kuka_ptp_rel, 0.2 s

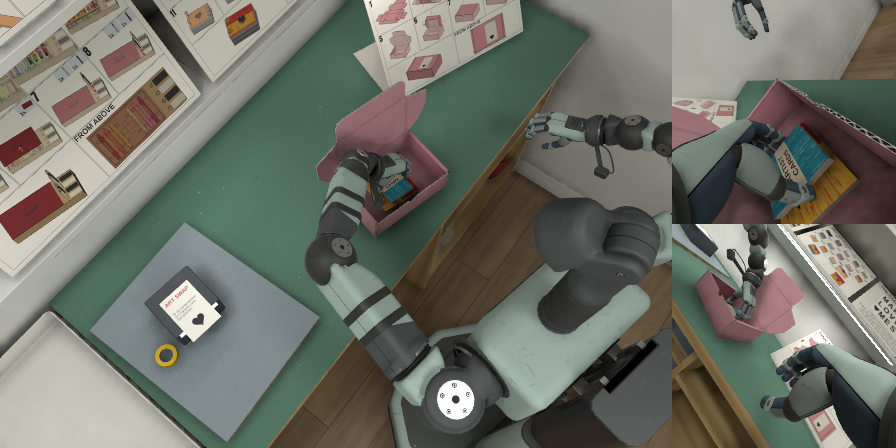R joints 99 126 82 136 33 -11 -101, 351 -367 924, 39 18 -90, 82 39 43, 32, tips 13 17 104, 17 61 105, 4 62 105, -10 62 102. L joints 101 5 58 70 23 -33 -97, 518 -84 833, -1 -2 -100, 6 100 -2, 60, tips 13 -1 105, 17 -74 105, 4 -74 105, -11 -73 102. Torso joints 662. Base. Camera 57 402 2119, 33 -23 -92, -64 -77 -4

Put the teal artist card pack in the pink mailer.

R: PTP_REL {A1 0.00, A2 -0.10, A3 -0.02, A4 -0.04, A5 -0.01, A6 0.05, A7 0.03}
L: PTP_REL {A1 -0.34, A2 -0.21, A3 -0.22, A4 -0.58, A5 -0.19, A6 -0.19, A7 -0.17}
L: GRIP(44.9)
